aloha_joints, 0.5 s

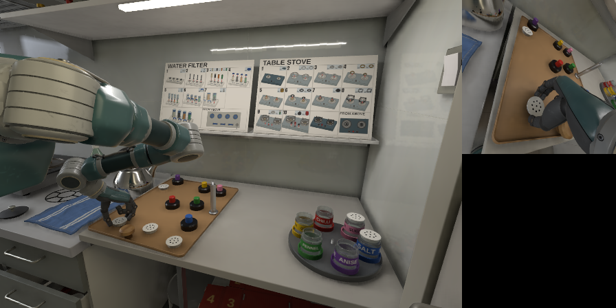R joints 70 7 -114 115 38 -106 141, 360 67 883, -1 0 -100, 90 -43 0, 43, tips 15 16 125, 24 74 126, 6 74 126, -9 40 64, -21 39 58. Torso joints 786. Base. Camera -174 -502 1303, 92 29 -27, 31 -95 0
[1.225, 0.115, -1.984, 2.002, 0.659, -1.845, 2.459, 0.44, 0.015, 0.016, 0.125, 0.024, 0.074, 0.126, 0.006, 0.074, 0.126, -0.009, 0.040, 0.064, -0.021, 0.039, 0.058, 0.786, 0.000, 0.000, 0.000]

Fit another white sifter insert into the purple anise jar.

[1.289, 0.290, -1.929, 2.182, 0.734, -1.924, 2.526, 0.29, 0.016, 0.025, 0.124, 0.023, 0.071, 0.125, 0.006, 0.068, 0.125, -0.009, 0.040, 0.060, -0.021, 0.039, 0.054, 0.786, 0.000, 0.000, 0.000]
